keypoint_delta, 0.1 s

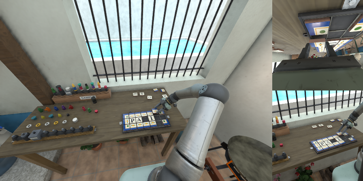R 189 657 538, -69 72 -9, 13 0 -99, 49. Camera 703, 0 63 78, 100 0 0

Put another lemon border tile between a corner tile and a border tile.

R506503495501501488499501510
